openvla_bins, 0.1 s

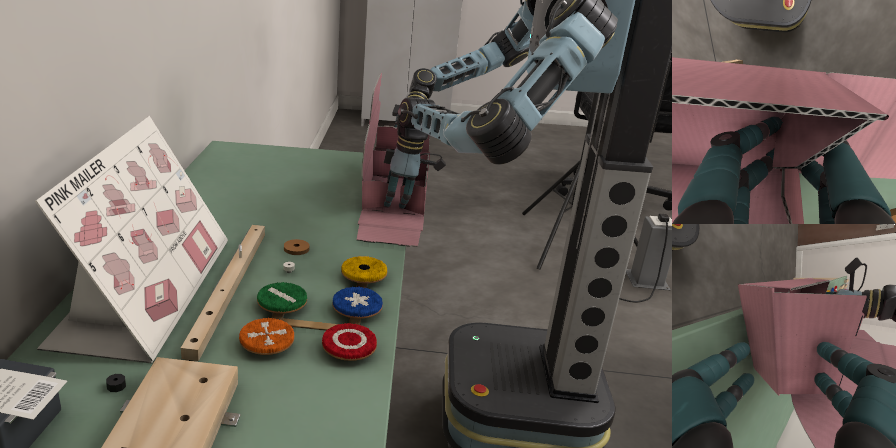R 175 -213 1789, -31 80 -52, -5 -56 -83, 66, tips 19 -42 126, 19 41 126, -19 41 126, -19 -41 126. L 141 -54 1616, -18 87 45, -7 45 -89, 0, tips 17 5 130, 19 -10 130, -19 -6 129, -19 9 131. Base. Camera 1432, 3 -90 -44

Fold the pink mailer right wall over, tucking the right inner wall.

127 133 122 142 128 126 152 128 128 128 128 128 128 128 128 128 128 128 128 128 128 128 128 129 127 0 128 128 128 128 128 128 128 128 128 128 128 128 128 128 128
